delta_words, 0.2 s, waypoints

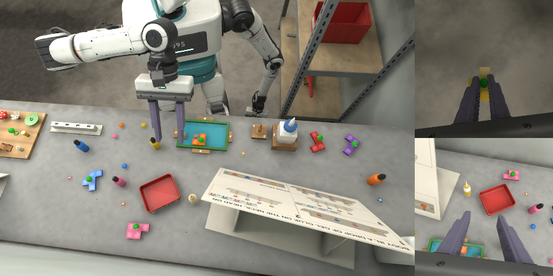R -140 613 272, -6 84 -54, -99 0 10, 50. L 194 1477 681, -10 91 -40, -97 0 24, 15. Base. Camera 1601, -6 92 40, 100 6 0

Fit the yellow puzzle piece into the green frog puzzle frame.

R up 40 cw 1 L up 40 close 15 B500500500
